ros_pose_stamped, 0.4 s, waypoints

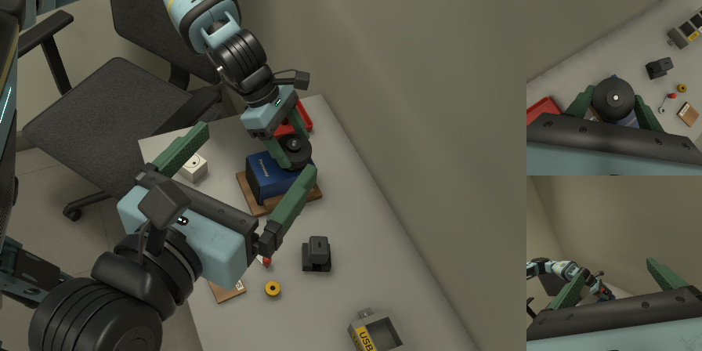R 438 -102 496, 57 82 -7, 82 -56 12, 110. L 542 208 122, 48 -31 -82, -54 -84 0, 69. Base. Camera 417 -403 884, 7 58 -81, 100 -6 4
right_pose: {position: {x: 0.4381, y: -0.1024, z: 0.4961}, orientation: {x: -0.626, y: -0.377, z: -0.622, w: 0.281}}
right_gripper: {position: 0.1100}
left_pose: {position: {x: 0.5422, y: 0.2083, z: 0.1219}, orientation: {x: 0.916, y: -0.267, z: 0.287, w: 0.083}}
left_gripper: {position: 0.0686}
base: {forward: 0.0000, left: 0.0000, turn_left: 0.000}

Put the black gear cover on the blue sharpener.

right_pose: {position: {x: 0.4380, y: -0.1024, z: 0.4962}, orientation: {x: -0.625, y: -0.377, z: -0.622, w: 0.281}}
left_pose: {position: {x: 0.5424, y: 0.2082, z: 0.1170}, orientation: {x: 0.916, y: -0.266, z: 0.288, w: 0.083}}
left_gripper: {position: 0.0532}
base: {forward: -0.0001, left: 0.0001, turn_left: 0.000}
